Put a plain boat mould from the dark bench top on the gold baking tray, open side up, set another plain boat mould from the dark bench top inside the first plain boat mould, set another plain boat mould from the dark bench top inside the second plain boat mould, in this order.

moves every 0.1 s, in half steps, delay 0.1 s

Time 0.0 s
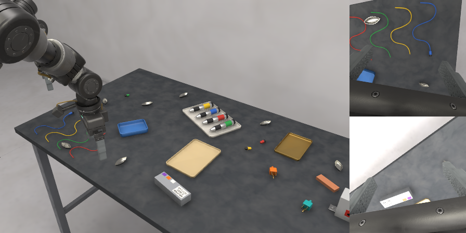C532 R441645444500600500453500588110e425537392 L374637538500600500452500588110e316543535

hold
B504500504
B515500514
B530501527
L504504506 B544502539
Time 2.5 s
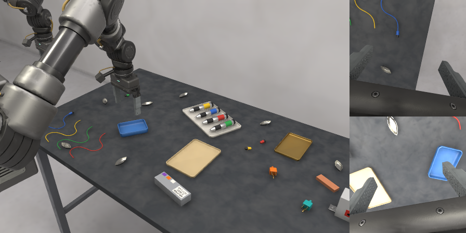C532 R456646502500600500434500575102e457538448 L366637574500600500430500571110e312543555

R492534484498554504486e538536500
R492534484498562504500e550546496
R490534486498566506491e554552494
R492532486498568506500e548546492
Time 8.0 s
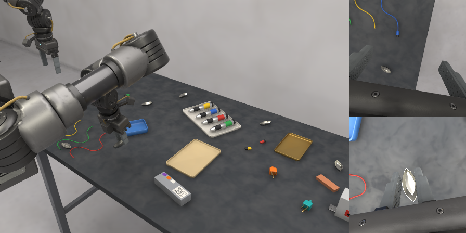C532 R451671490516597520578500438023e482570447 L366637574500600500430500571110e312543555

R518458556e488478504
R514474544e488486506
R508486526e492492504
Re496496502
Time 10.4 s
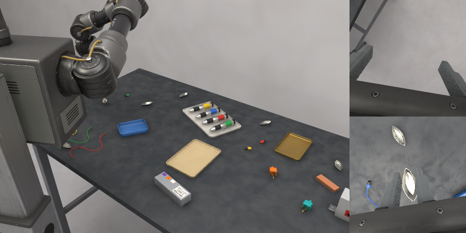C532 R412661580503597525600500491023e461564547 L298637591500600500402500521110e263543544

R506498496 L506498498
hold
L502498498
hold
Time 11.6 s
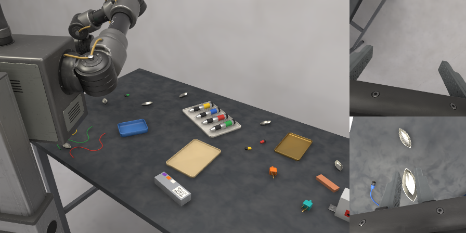C532 R410660581502597526600500494023e460564550 L296637590500600500402500518110e261543543

R576506472500506502500
R596510464500508502500
R610512460500508500500
R612512458500508500500e600500460
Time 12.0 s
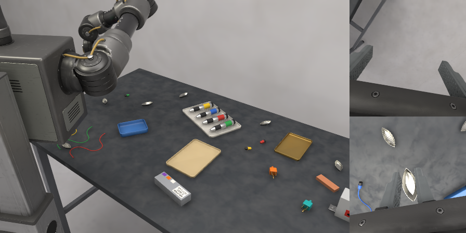C532 R423662576502597526600501490023e473564547 L295637590500600500402500518110e261543543

R612510456500510500500e596502454
R614510456500512500500e598504446
R612512456498512500500
R614512456498512500500
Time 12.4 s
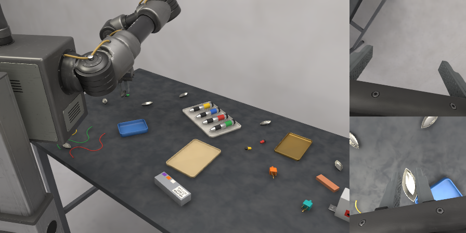C532 R446664568504596526599501484023e493565538 L295637590500600500402500518110e261543543

R612512458500512498500
R612512458500512498500
R612512456500514500500
R612510456500514500500e588538398
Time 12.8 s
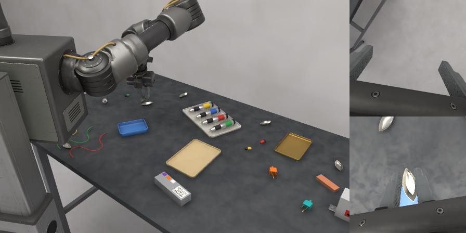C532 R468666559506597525597500475023e513569523 L296637590500600500402500519110e261543543

R614510456500514500500e578536392
R616512456500514500500
R614512458500514500500
R612510458500516498500
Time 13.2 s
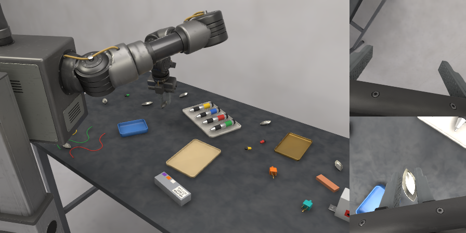C532 R492669550508597525594501466023e530576500 L296637590500600500402500518110e261543543

R612510458500516498500
R612510458500516500500
R614512456500514500500
R614512456500514498500
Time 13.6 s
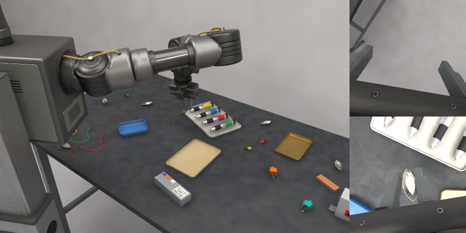C532 R514671541511597523590501456023e538583478 L295637590500600500402500518110e261543543

R612512456500514498500
R612510456500516498500
R612510458500516500500
R612510458500514500500
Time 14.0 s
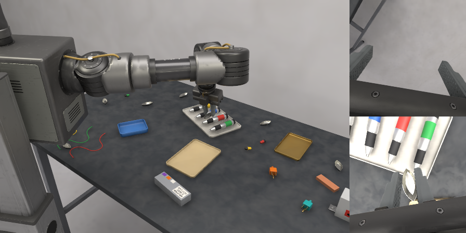C532 R538673532513597522585500447023e540589460 L296637590500600500402500518110e261543543

R614512458500514498500
R612512458500514498500
R612512458500512498500
R612512458500512498500
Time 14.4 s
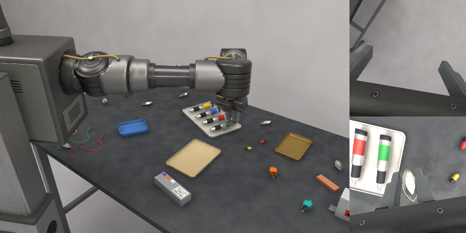C532 R560676524515597521579501439023e540593452 L296637590500600500402500518110e261543543

R612514458500512498500
R612514460500512500500
R610516460500510500500
R610518460500510498500
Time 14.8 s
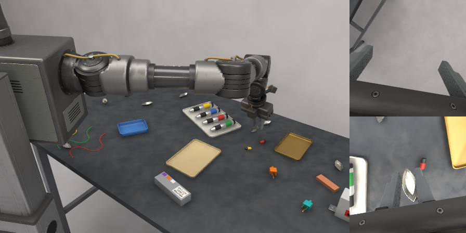C532 R583679515516597519574501433023e540593453 L296637590500600500402500518110e261543543

R608522460500510498500
R602522464500508498500
R582518472500506498500
R560514482
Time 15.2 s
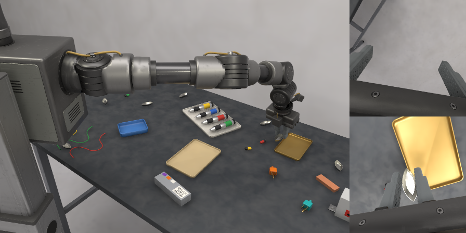C532 R605683506517597518570501428023e540595466 L296637590500600500402500518110e261543543

R532508492
hold
hold
hold
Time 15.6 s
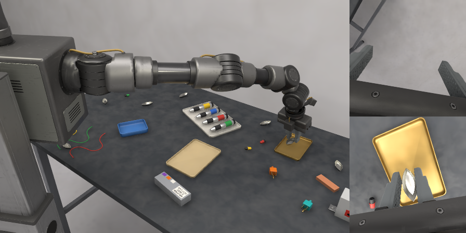C532 R613685503518597518569501427023e538601476 L296637590500600500402500519110e261543543

hold
hold
R500500502
R500500502
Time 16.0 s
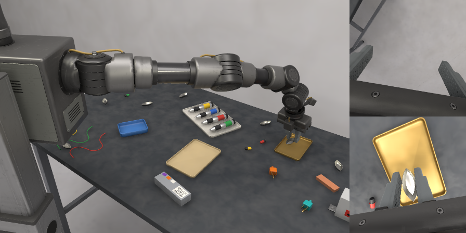C532 R613685503518597518569500427023e538601476 L296637590500600500402500518110e261543543

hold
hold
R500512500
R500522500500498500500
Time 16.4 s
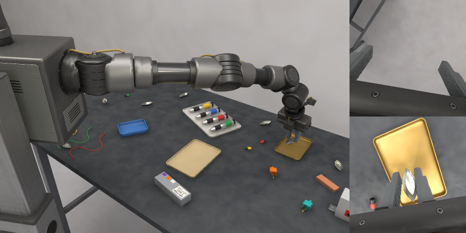C532 R613685504518597518569500427023e538601477 L296637590500600500402500518110e261543543

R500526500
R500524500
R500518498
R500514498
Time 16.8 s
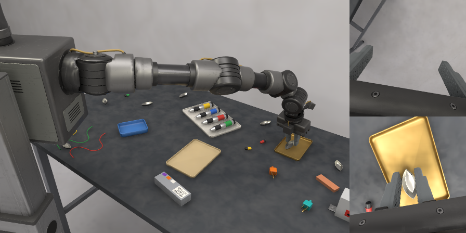C532 R613690504518597518569500428023e538604478 L296637590500600500402500518110e261543543

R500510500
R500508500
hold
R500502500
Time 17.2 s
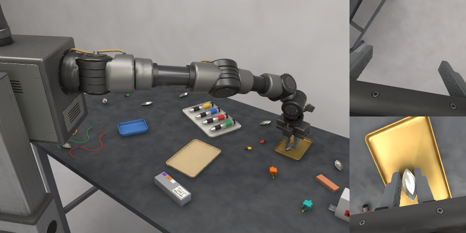C532 R613692503518597518569500428023e537606478 L296637590500600500402500518110e261543543

hold
hold
R500502500500500500513
hold
hold
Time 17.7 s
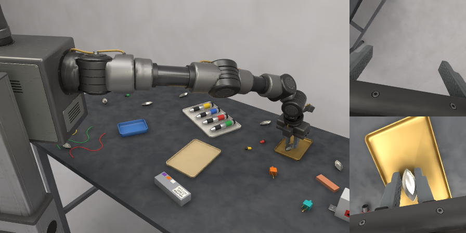C532 R613692503518597518569500428030e537607478 L296637590500600500402500518110e261543543

hold
hold
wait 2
R500480502
R494458508500500500503
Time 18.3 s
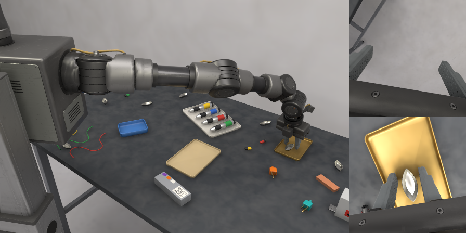C532 R613692503518597518569500428036e537607478 L296637590500600500402500518110e261543543

R476442524
R456440544500500500504
R438454564
R428474578
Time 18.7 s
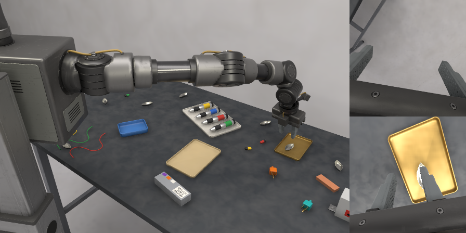C532 R607681510519597518569500428040e539596473 L296637590500600500402500518110e262543543

R424490584
R422496588500498500504
R422500586
R420500586
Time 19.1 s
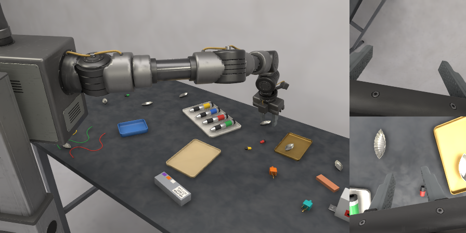C532 R592679527519596518570500428044e540592470 L296637590500600500402500518110e262543543

R420500584
R422500584500498502503e490490550
R422500586
R422500586
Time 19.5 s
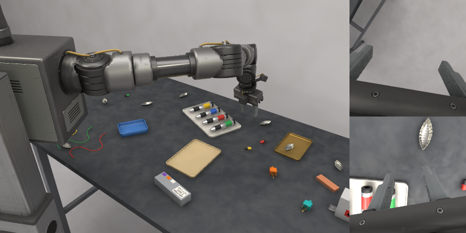C532 R576679544518597518570500429047e539591478 L296637590500600500402500518110e262543543

R422500586
R422498584
R420498584500498500500
R420500586
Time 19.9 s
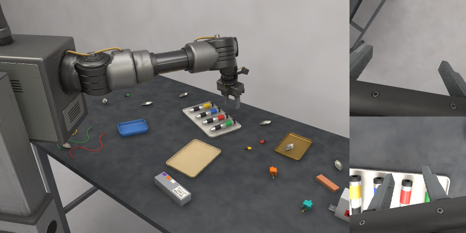C532 R560679561518597518570500429047e535591491 L296637590500600500402500518110e261543543

R420500588
R422500586
R422498586
R422498584e446496582
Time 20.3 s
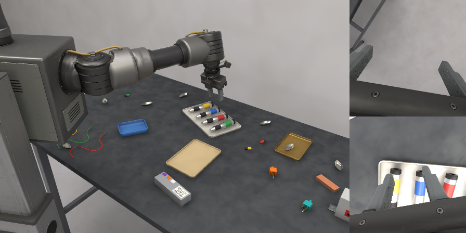C532 R544679579518597518571500429047e528591507 L296637590500600500402500518110e261543543

R422500584500498500500
R422500584
R422502584
R422506584
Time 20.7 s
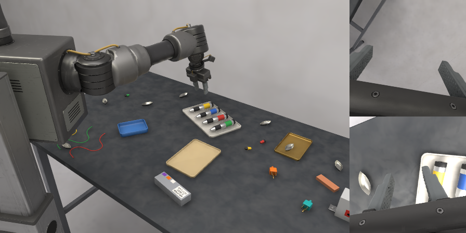C532 R529679596518597518571500430047e516592524 L296637590500600500402500518110e261543544

R426518580
R434530572
R452540550
R472536530
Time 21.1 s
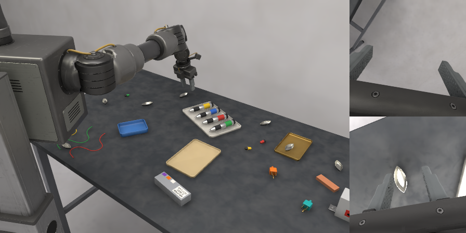C532 R514683612518597518571500430047e497597540 L295637590500600500402500518110e261543544

R490524514
hold
hold
hold
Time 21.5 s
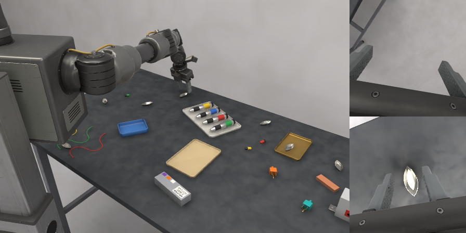C532 R512688614518597518571500430047e488602544 L296637590500600500402500519110e261543544

hold
R500510500500500500494
R500520498500500500492
R500526498
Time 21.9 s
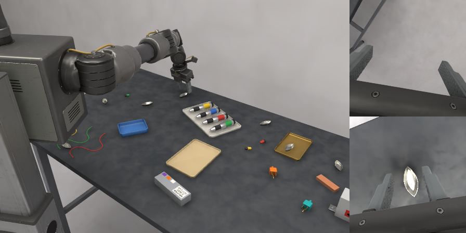C532 R512689614518597518571500430047e488602544 L295637590500600500402500518110e261543544

R502522500
R500514500
hold
hold
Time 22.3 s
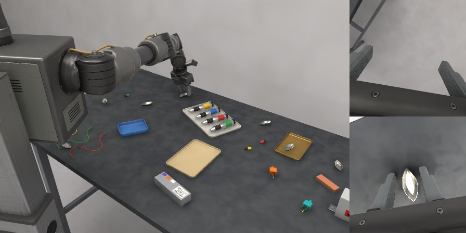C532 R512692614518597518571500430039e486605545 L296637590500600500402500518110e261543544

hold
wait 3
R500498498
hold
hold
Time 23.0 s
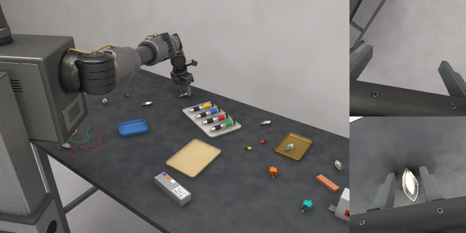C532 R512692614518597518571500430039e487605544 L296637590500600500402500518110e261543544

R500500500
hold
R500500500500500500482
hold
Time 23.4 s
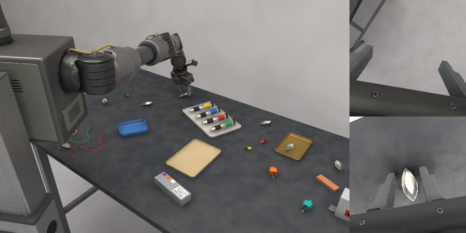C532 R512692614518597518571500430039e487605544 L296637590500600500402500518110e261543544

hold
hold
hold
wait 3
R502480498
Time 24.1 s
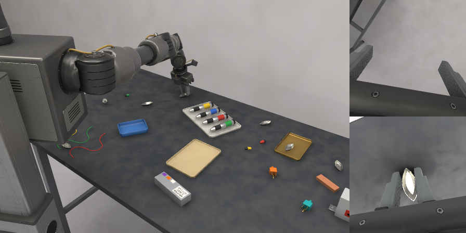C532 R512692614518597519571500430023e487605544 L296637590500600500402500518110e261543544

R506460492
R524440474
R542436452
R562450434
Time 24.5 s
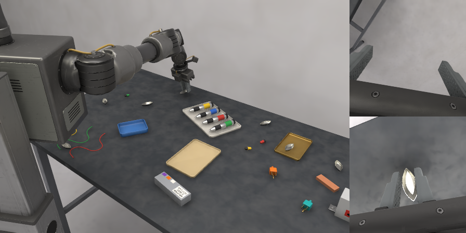C532 R514686612518597518571500430023e494599541 L295637590500600500402500518110e261543544

R572474420
R578492414500502500500
R578498414
R580498414
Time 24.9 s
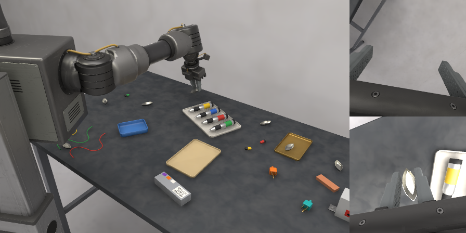C532 R527679597518596519571500430023e513593527 L296637590500600500402500519110e261543544

R578498414e562486418
R576500414
R578502412498502502500
R578500414
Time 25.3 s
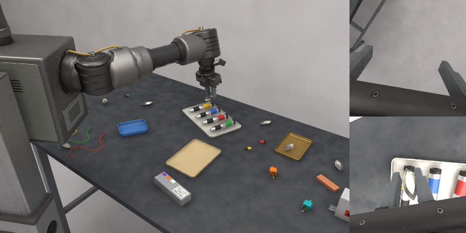C532 R543679580519596519571500429023e526591510 L296637590500600500402500518110e261543543

R578500414
R578500414
R576500414
R578500414500502500500
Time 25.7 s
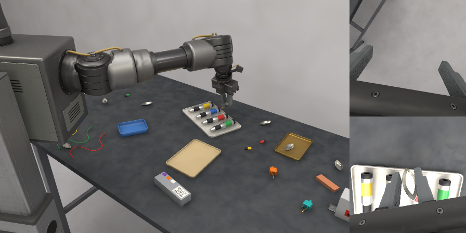C532 R557679564518597518570500429023e534591494 L296637590500600500402500518110e261543543

R578500414
R578500416
R578500416
R578500414500502498500
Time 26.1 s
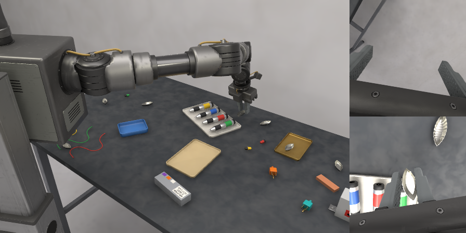C532 R575679545518597518570500428023e538591480 L296637590500600500402500518110e261543543

R578500414
R578500412
R578500416
R576506416
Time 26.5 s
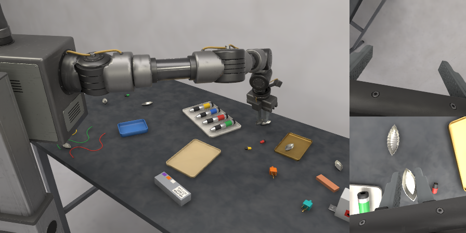C532 R591679528518597518569500428023e540592471 L296637590500600500402500518110e261543543

R570514424
R552522442
R534524464
R514516486
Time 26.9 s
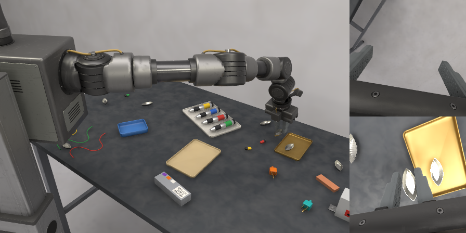C532 R604681512518597518569500428023e540595470 L296637590500600500402500518110e261543543

R504506494
hold
hold
R500500500
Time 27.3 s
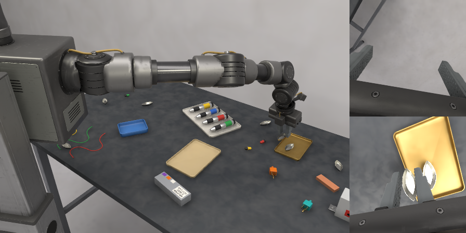C532 R606684510519597518569500428023e539597471 L296637590500600500402500518110e261543543

R508504494500502500500
R520508482
R528512472e496518522
R530516470500502500500e496524526
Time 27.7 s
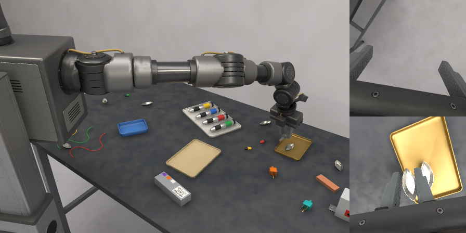C532 R608684508519597518569500427023e539598473 L296637590500600500402500518110e261543543

R524518476e494528522
R514520486e496526516
R506520494e496520508
R502516498e496514504
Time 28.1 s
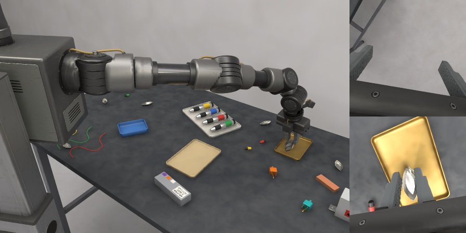C532 R613688504519597518568500427023e538603477 L296637590500600500402500518110e261543543

R500512498
R500508500
R500506500
hold
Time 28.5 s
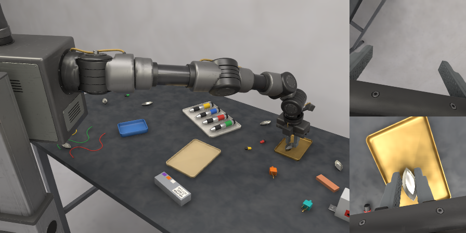C532 R613691503519597517568500427023e538605478 L296637590500600500402500518110e261543543

hold
R500502500500500500513
hold
hold
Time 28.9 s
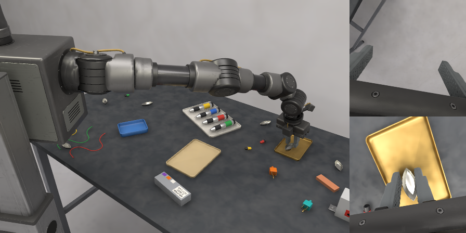C532 R613691503519597518568500427028e537606478 L295637590500600500402500518110e261543543

R500500500
hold
hold
hold
R498478502
